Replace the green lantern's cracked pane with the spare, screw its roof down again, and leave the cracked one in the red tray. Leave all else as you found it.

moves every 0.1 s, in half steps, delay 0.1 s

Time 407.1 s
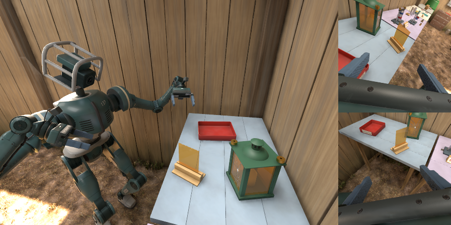C526 R413590379583553519536475410110e321610335 L511598471507541409402488487110e462632543

hold
R500496500 L500496500
R500488500e500488500 L500488500e500488500
R500476500e498474500 L500476500e500476500
R500464500e500464500 L500464500e500464500
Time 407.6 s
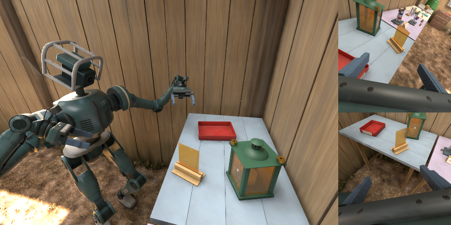C526 R413589379583553519536475410110e322609335 L511597470507541409402488487110e462631543

R500454500e506458499 L500454500e502456501
R500448500e509454496 L500448500e504450501
R500454500e504456499 L500454500e502454501
R500458500e500458500 L500460500e500458500
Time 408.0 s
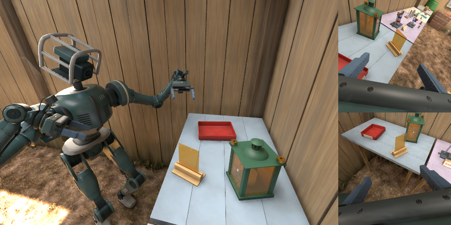C526 R413578379583553519536475410110e323601335 L511586470507541409402488487110e463621543

R500460500e500460500 L500460500e500460500
R500462500e500462500 L500462500e500462498
R500462500e500460500 L500460500e500460500
R500462500e498460500 L500462500e500462500
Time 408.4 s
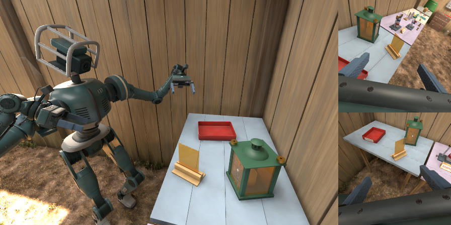C526 R413570379583553519536475410110e323592335 L511578470507541409402488487110e463613543

R500462500e498462500 L500464500e500464500
R500464500e500464500 L500466500e498464499
R500460500e500460500 L500460500e500460500
R500460500e500460500 L500458500e500460500
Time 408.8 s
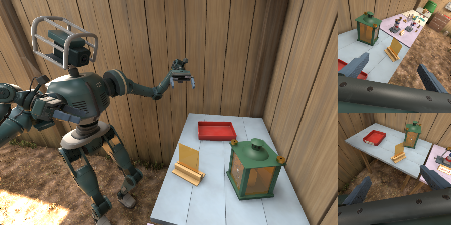C526 R413562379583553519536475410110e322584335 L511569470507541409402488487110e463604543

R500462500e500460500 L500462500e500462500
R500462500e500462500 L500464500e500462500
R500462500e500462500 L500462500e500462500
R500464500e500464500 L500462500e500462498
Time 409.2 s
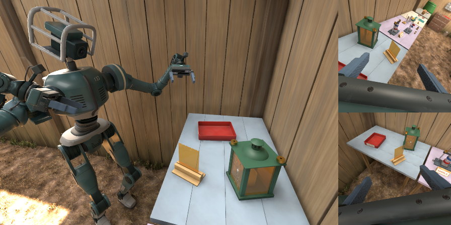C526 R413553379583553519536475410110e322575335 L511561470507541409402488487110e463596543

R500468500e495466503 L500468500e498466499
R500476500e491470504 L500478500e493474497
Re493484504 L500490500
hold
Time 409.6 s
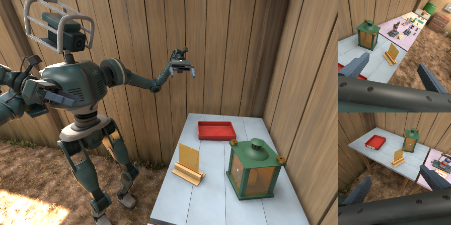C526 R413547379583553519536475410110e322568335 L511555471507541409402488487110e462589543

hold
R500498500
hold
hold
B504501503
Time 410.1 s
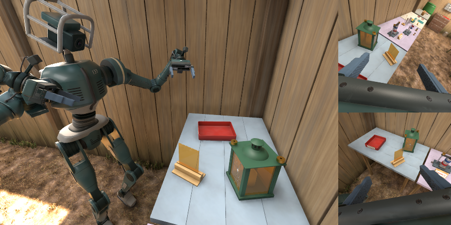C526 R413547379583553519536475410110e321567335 L511555470507541409402488487110e462588543

B513502508
B524504515
B535506522
B544508528
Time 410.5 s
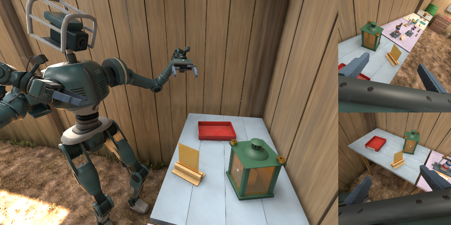C526 R422547377582553521539475411110e329567332 L516555472510541409402488484110e465588543

B552510533
B559511538
B563512541
B565513542
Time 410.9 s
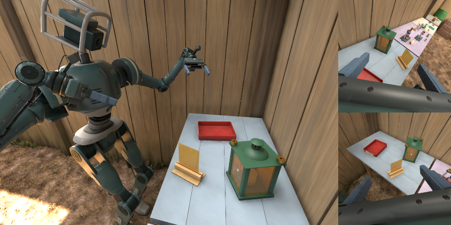C526 R447547374580553528546475415110e361567320 L533555476518541411404488475110e476588543

B567513543
B566513542
B563512540
B557511537
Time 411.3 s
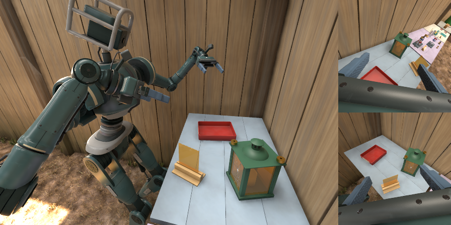C526 R489547373575553540558475422110e406567308 L559555487530541414408488462110e491588544

B551510533
B543509528
B534506522
B524504516
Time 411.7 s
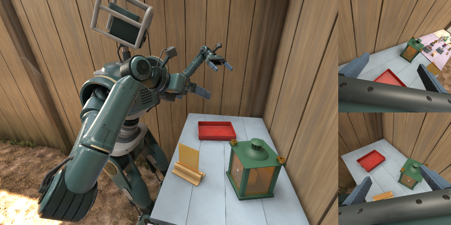C526 R516547376571553546565475428110e442567303 L576555496538541417412487453110e503588547

B514502509
hold
hold
hold
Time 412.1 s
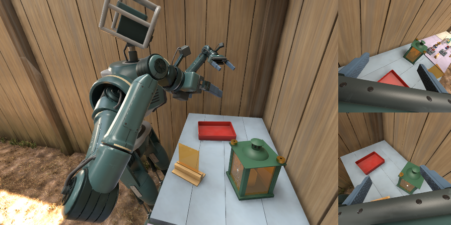C526 R523547377570553548567475430110e453567302 L579555498540541418414487451110e507588548

hold
hold
hold
hold
R517506494503506505460
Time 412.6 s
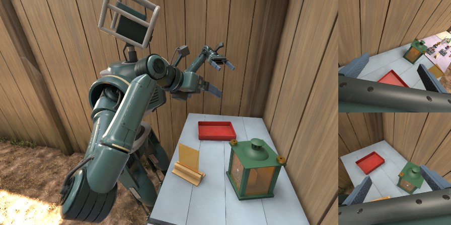C526 R522547377570553548567475430110e453567303 L579555498540541418414488451110e507588548

R536514487509514510460
R550524484511520514460
R557530482512522516466
R562534483512524516500
